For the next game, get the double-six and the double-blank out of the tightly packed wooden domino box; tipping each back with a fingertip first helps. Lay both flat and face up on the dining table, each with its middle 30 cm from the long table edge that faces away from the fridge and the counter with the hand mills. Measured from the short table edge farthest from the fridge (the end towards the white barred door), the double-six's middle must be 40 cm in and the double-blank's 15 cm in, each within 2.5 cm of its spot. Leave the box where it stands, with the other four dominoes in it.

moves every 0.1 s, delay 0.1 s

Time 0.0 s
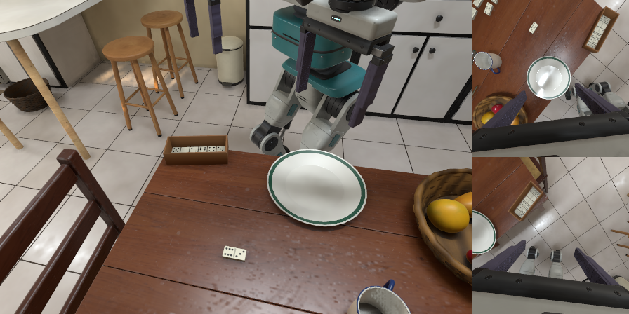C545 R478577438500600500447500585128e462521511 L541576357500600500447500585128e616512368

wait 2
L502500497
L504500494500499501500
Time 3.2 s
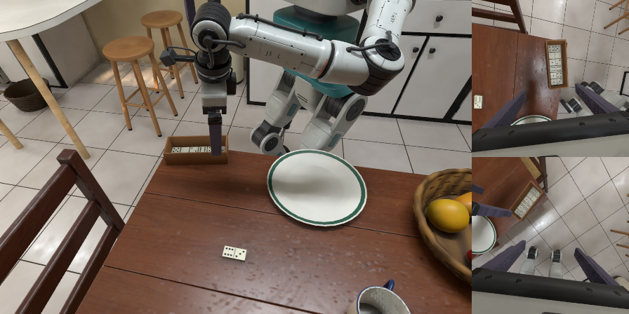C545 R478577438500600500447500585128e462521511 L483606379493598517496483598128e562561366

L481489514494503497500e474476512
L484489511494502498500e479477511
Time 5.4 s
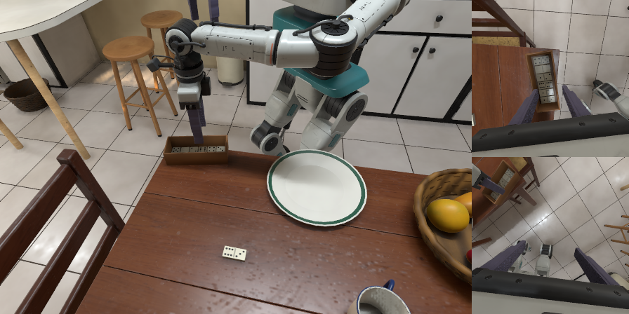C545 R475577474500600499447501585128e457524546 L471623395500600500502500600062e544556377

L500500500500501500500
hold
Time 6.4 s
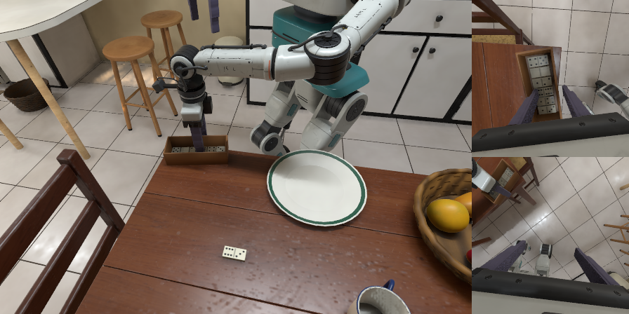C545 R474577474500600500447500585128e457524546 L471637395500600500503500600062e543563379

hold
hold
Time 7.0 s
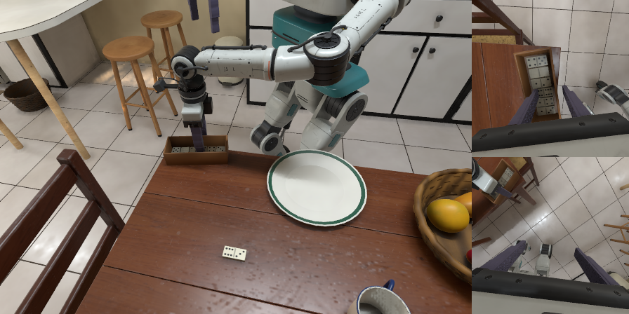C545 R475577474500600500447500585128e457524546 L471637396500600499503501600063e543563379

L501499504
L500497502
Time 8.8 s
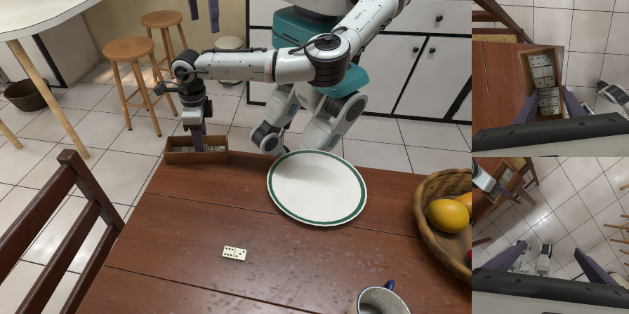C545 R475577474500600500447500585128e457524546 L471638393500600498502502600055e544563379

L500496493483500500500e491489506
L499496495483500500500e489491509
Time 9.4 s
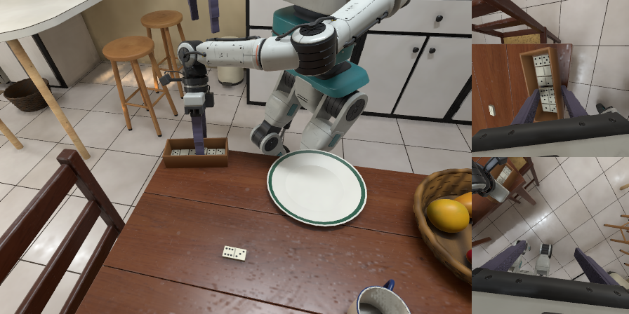C545 R475577474500600500447500585128e457524546 L471636391499592461502539592056e537559384

L500498505491500500500
L500499503495500500500
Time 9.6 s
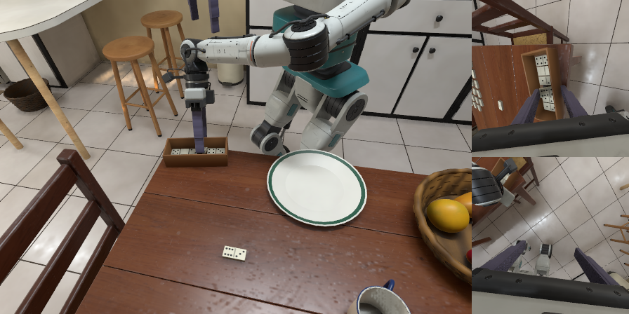C545 R475577474500600500447500585128e457524546 L471635392499587451502549587056e534559387

L501499503
L501499504
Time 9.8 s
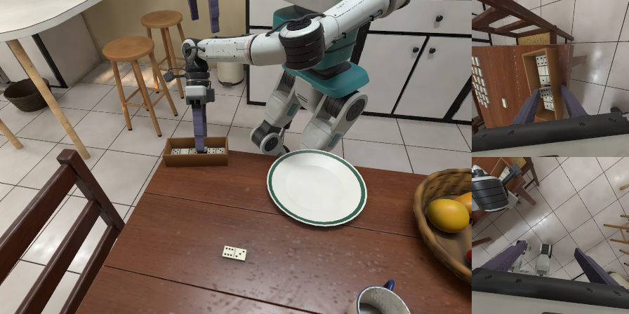C545 R475577474500600500447500585128e457524546 L471634392499585447502553585055e533559389

L500498504
L500497505
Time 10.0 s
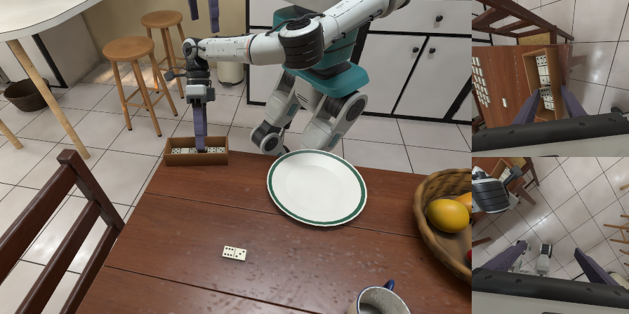C545 R474577474500600500447500585128e457524546 L471634393499585447502553585055e533559389

L500497505
L500498505
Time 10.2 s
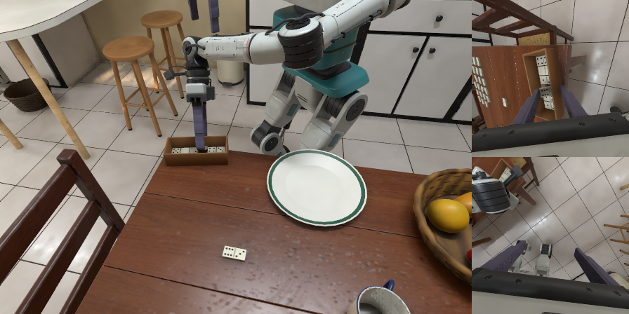C545 R475577474500600500447500585128e457524546 L471633394499585447502553585055e533559390

L500498505
L500498506
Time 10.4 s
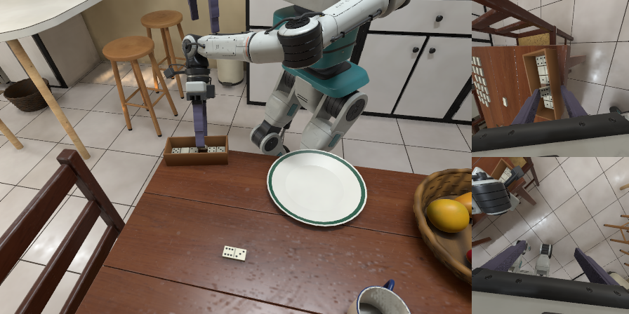C545 R475577474500600500447500585128e457524546 L471633395499585447502553585055e532559390

L500497507
L500498508
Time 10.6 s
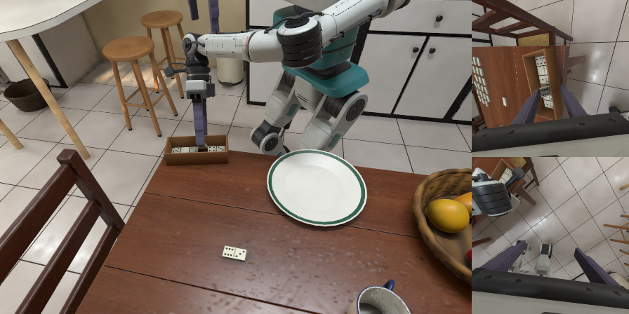C545 R474577474500600500447500585128e457524546 L471632396499585447502553585055e532559390

L500498509
L500499509
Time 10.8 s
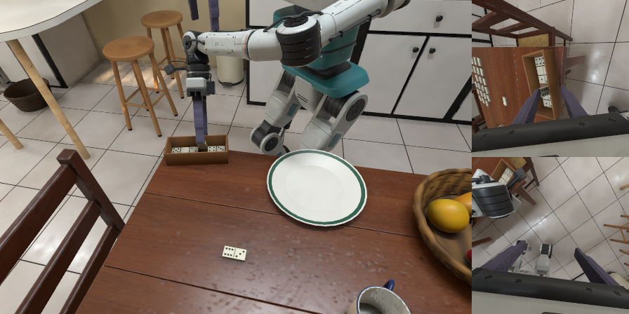C545 R475577474500600500447500585128e457524546 L471631398499585447502553585055e532558391

L500500508
L501501507
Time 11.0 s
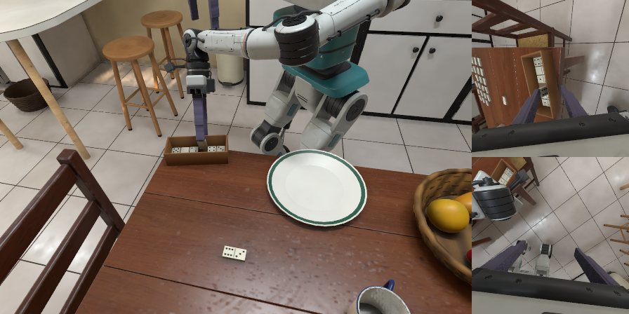C545 R475577474500600500447500585128e457524546 L471631400499585447502553585055e531558392

L501501507
L500499506502500500500
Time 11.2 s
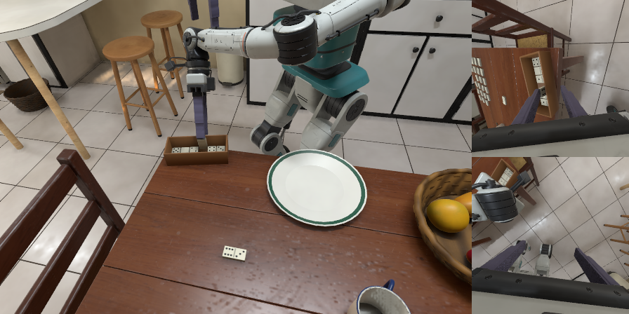C545 R475577474500600500447500585128e457524546 L471631401499585447502553585055e530558393

L500496504506500500500
L500493500510500500500
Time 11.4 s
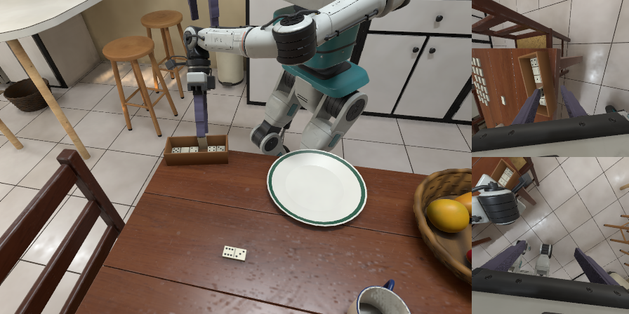C545 R474577474500600500447500585128e457524546 L471631403499585448502552585054e530559393

L500493497514500499500
L500493495516500499500e514493480
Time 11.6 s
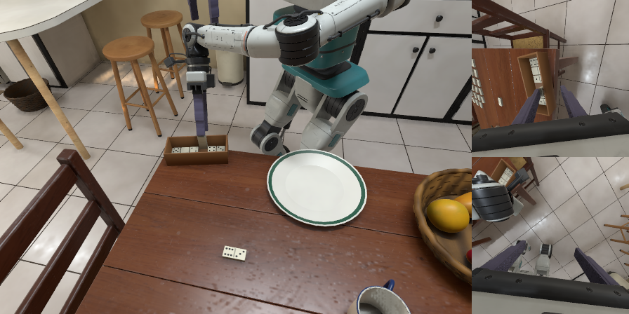C545 R474577474500600500447500585128e457524546 L471629403499589454502546589054e532558390

L500494494516500500500
L500493495516500500500
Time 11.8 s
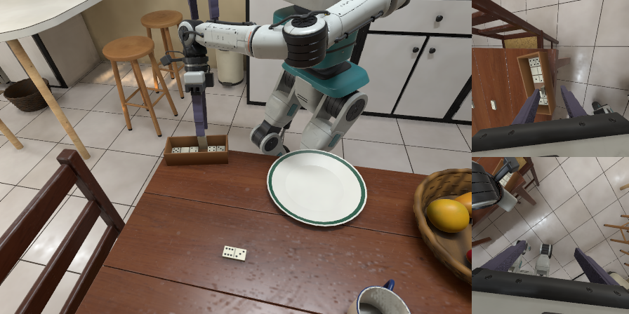C545 R474577474500600500447500585128e457524546 L471628402499594465502535594054e535557386

L500493496516500499500
L500492496516500500500
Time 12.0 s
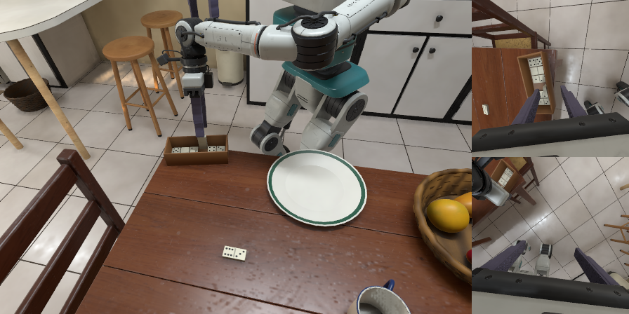C545 R475577474500600500447500585128e457524546 L471626401499597477503523597054e538556382

L500493495516500500500
L500495496512512499486
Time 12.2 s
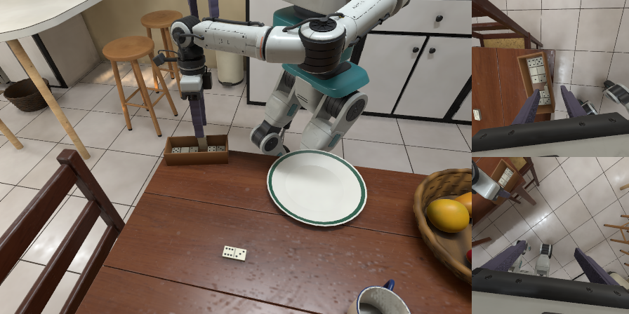C545 R474577474500600500447500585128e457524546 L471624400499599489503511599054e541556379

L500498498505532499500
L500499500501546500500
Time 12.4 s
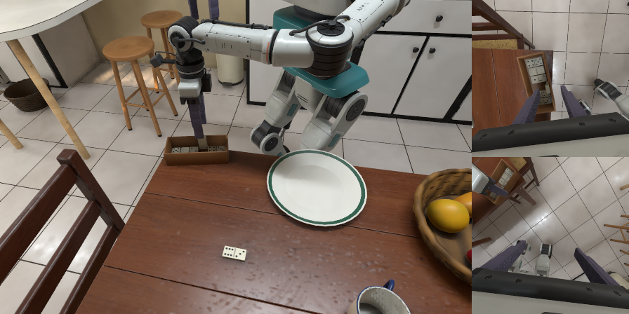C545 R475577474500600500447500585128e457524546 L471623399500600499510501599054e543557378

L500499500500551500500
L500500500499552500500e499495500
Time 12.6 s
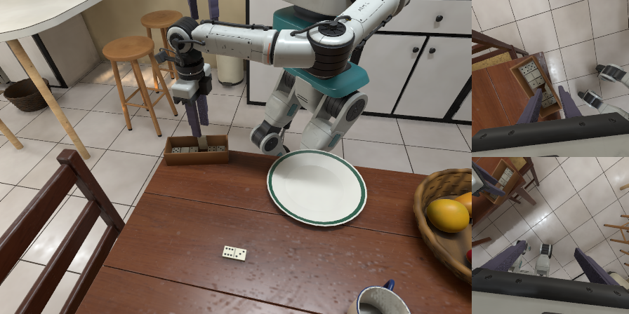C545 R474577474500600500447500585128e457524546 L471623399500600501543500590040e543557377

L500500500499552500500
L500500500500552500500
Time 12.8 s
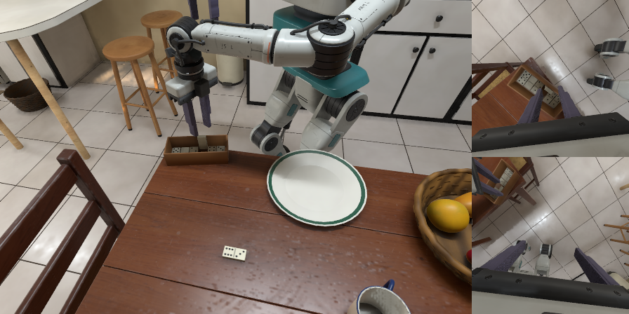C545 R474577474500600500447500585128e457524546 L471623399500600500574500567040e543556377

L500500500500551500500
L500500500500539500500e501496499
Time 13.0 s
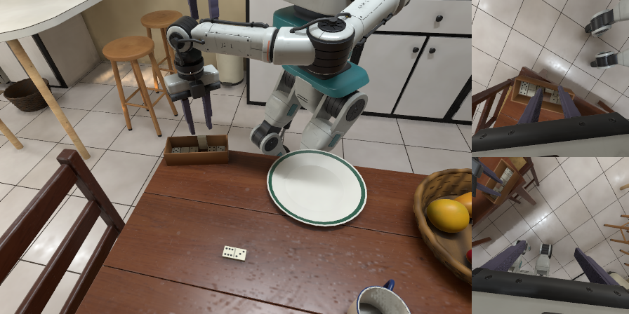C545 R475577474500600500447500585128e457524546 L471623399500600500594500533040e543555377

L500500500500519500500
hold
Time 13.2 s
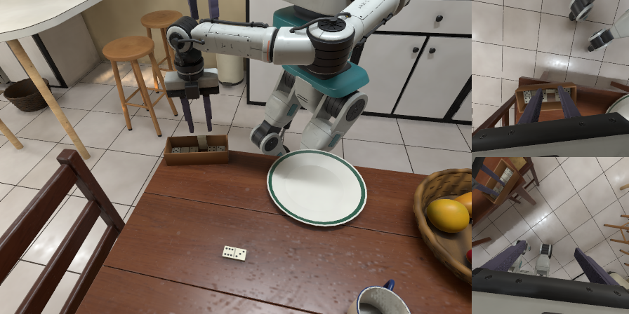C545 R475577474500600500447500585128e457524546 L471623399500600500600500502040e543555377

hold
L500508500
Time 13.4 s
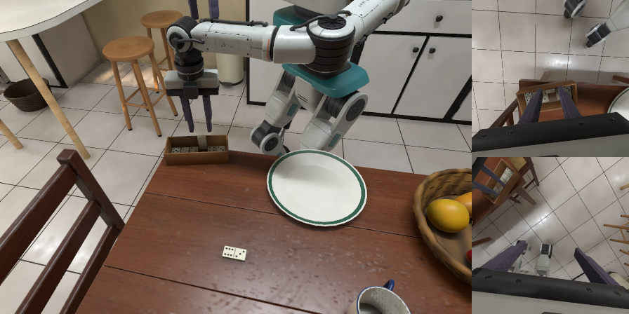C545 R475577474500600500447500585128e457524546 L471623399500600500600500497040e543554377

L499514499
L499513499
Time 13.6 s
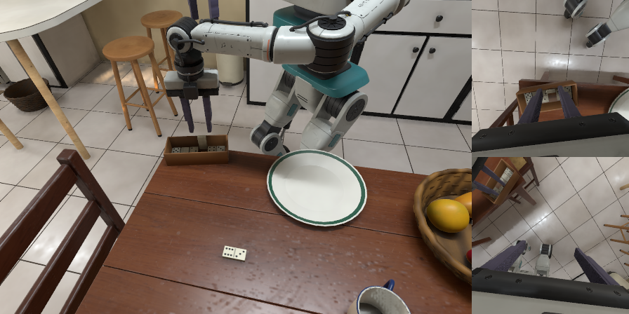C545 R475577474500600500447500585128e457524546 L471624399500600500600500497040e543555377

L500508499
L501504500
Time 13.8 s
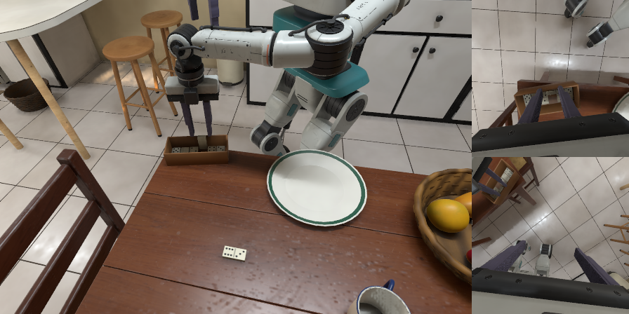C545 R474577474500600500447500585128e457524546 L471627399500600500600500498040e543557378

hold
hold
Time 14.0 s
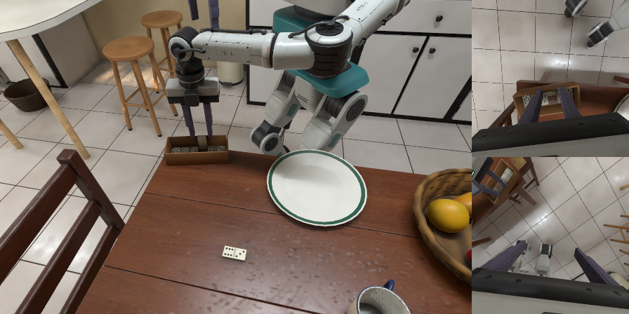C545 R475577474500600500447500585128e457524546 L471628399500600500600500498040e543557378

L499500500500500500482
hold
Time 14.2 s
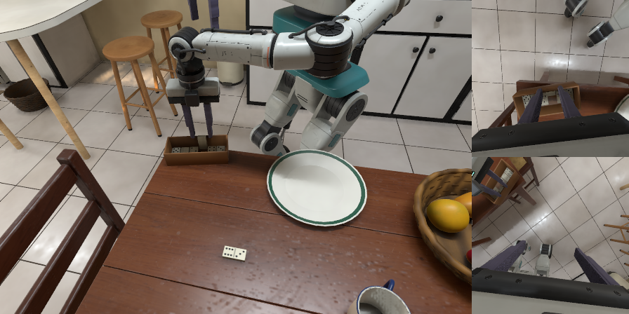C545 R474577474500600500447500585128e457524546 L471628399500600500600500498040e543557378

L500500500
hold
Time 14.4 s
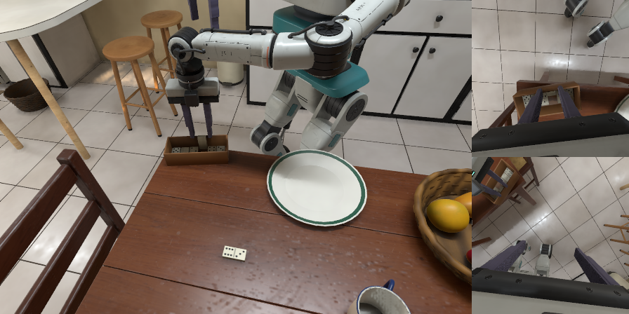C545 R474577474500600500447500585128e457524546 L471628399500600500600500498040e543557378

hold
hold
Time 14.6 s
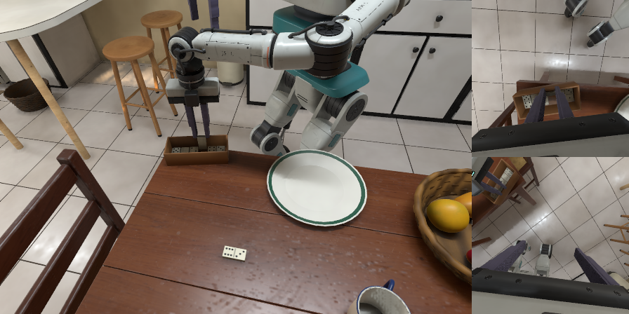C545 R475577474500600500447500585128e457524546 L471628399500600500600500498024e543557378

L500498500
L500490500500500500497
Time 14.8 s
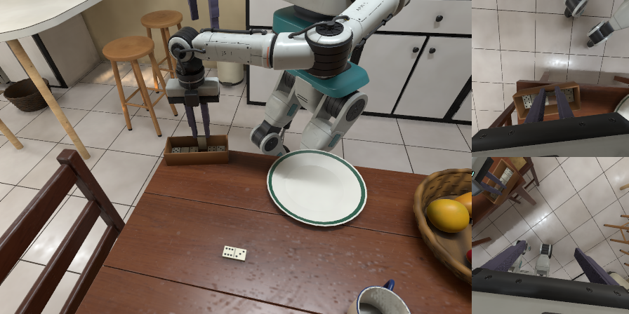C545 R474577474500600500447500585128e457524546 L471628399500600500600500498025e543557378

L500478500
L500465500
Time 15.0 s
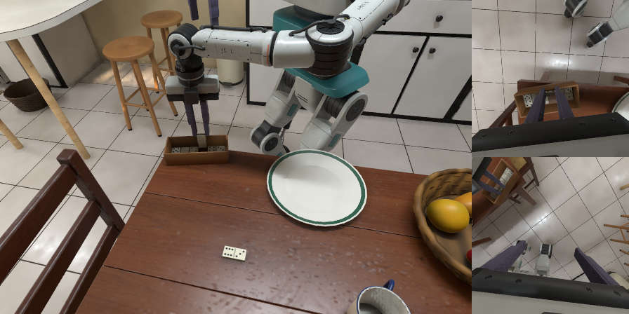C545 R474577474500600500447500585128e457524546 L471625399500600500600500498025e543556378

L500460500
L500473500
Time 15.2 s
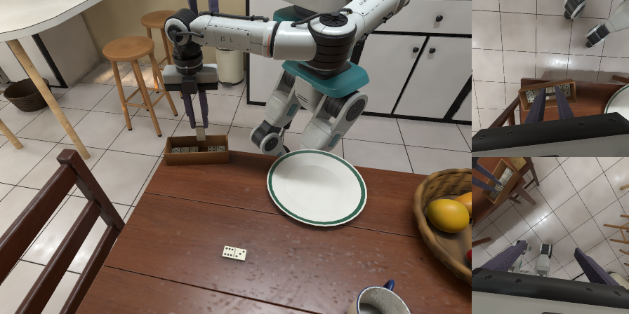C545 R474577474500600500447500585128e457524546 L471616399500600500600500498024e543553377

hold
hold
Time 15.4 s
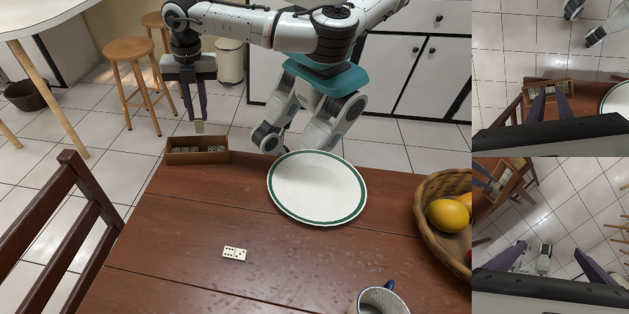C545 R475577474500600500447500585128e457524546 L471612399500600500600500498024e543550377

hold
L509501486502493502500e515500487
